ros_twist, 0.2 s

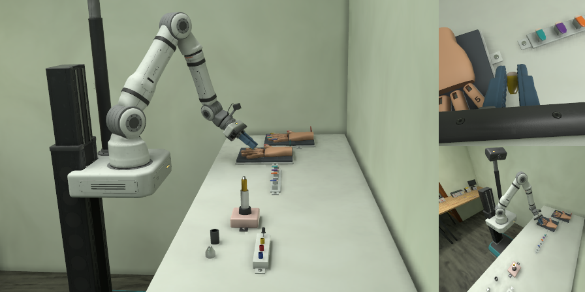R 495 240 89, 76 -21 -61, -27 -96 -1, 13. Base. Camera 661 -1678 581, -15 96 -25, 99 14 -4

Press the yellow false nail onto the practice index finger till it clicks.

twist: {linear: {x: -0.072, y: 0.224, z: -0.004}, angular: {x: -0.01, y: 0.01, z: -0.21}}
gripper: {position: 0.000}
cmd_vel: {linear: {x: 0.000, y: 0.000}, angular: {z: 0.00}}
